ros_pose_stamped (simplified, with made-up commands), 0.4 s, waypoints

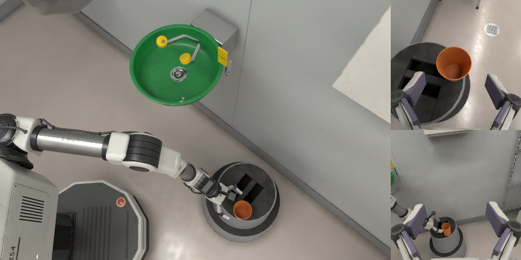R 534 -271 988, 80 59 -7, 59 -81 -7, 96. L 708 68 528, 59 -38 -71, -54 -84 0, 96. Camera 620 -74 1734, -3 36 -93, 100 -6 -6
right_pose: {position: {x: 0.5337, y: -0.2705, z: 0.9883}, orientation: {x: -0.703, y: -0.204, z: -0.640, w: 0.234}}
right_gripper: {position: 0.0960}
left_pose: {position: {x: 0.7083, y: 0.0679, z: 0.5282}, orientation: {x: 0.888, y: -0.258, z: 0.366, w: 0.107}}
left_gripper: {position: 0.0960}

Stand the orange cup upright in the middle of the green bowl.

right_pose: {position: {x: 0.5340, y: -0.2704, z: 0.9880}, orientation: {x: -0.702, y: -0.205, z: -0.641, w: 0.233}}
left_pose: {position: {x: 0.7453, y: 0.0485, z: 0.4497}, orientation: {x: 0.888, y: -0.257, z: 0.367, w: 0.105}}
